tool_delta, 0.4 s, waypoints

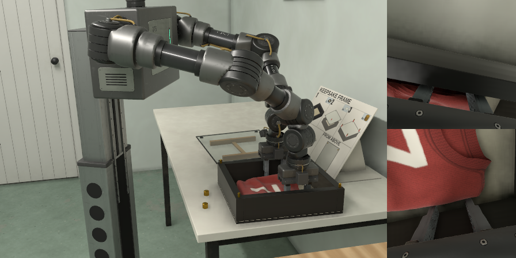R 297 605 1161, 0 100 -1, 99 0 13, 48. L 269 606 1376, 0 100 1, 99 0 12, 48. Base. Camera 639, -1 29 96, 100 4 0

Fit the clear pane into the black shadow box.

R499500392500497500500 L503500392500505500500 B500500500
